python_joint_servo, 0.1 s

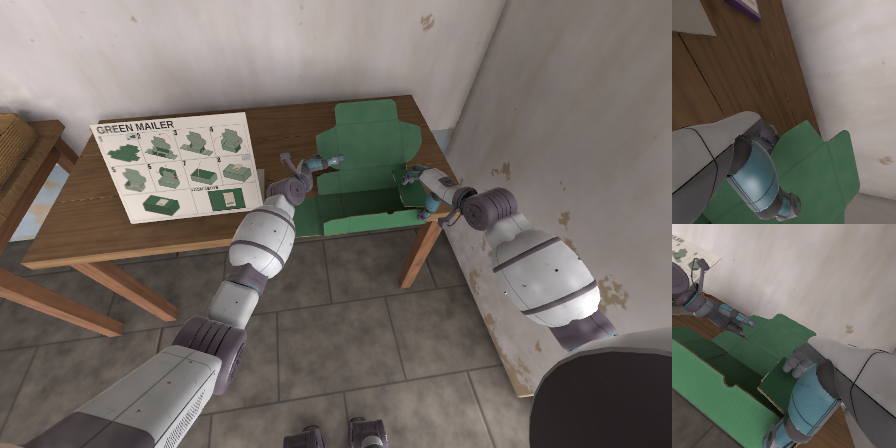R joints 6 38 -5 110 39 -39 6, 632 -326 88, 35 18 -92, 91 17 38, 101, tips 21 -2 153, 30 118 154, 6 119 154. L joints 36 2 -25 66 46 -24 84, 851 -107 82, 39 -92 1, -75 -31 58, 70, tips 21 -13 153, 30 -103 155, 6 -103 154. Torso joints 555. Base. Camera 118 -10 744, 57 -8 -82, -14 -99 0
right.servo_j([0.102, 0.665, -0.083, 1.916, 0.675, -0.679, 0.108])
right.gripper.move(0.101)
right.move_thumb(0.021, -0.002, 0.153)
right.move_index(0.030, 0.118, 0.154)
right.move_middle(0.006, 0.119, 0.154)
left.servo_j([0.628, 0.032, -0.433, 1.156, 0.801, -0.419, 1.461])
left.gripper.move(0.070)
left.move_thumb(0.021, -0.013, 0.153)
left.move_index(0.030, -0.103, 0.155)
left.move_middle(0.006, -0.103, 0.154)
torso.move(0.555)
base.move(0.000, 0.000, 0.000)

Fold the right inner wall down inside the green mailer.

right.servo_j([0.105, 0.667, -0.085, 1.916, 0.676, -0.686, 0.109])
right.gripper.move(0.099)
right.move_middle(0.006, 0.116, 0.155)
left.servo_j([0.609, -0.006, -0.404, 1.187, 0.713, -0.446, 1.500])
left.move_index(0.030, -0.103, 0.154)
left.move_middle(0.006, -0.102, 0.154)
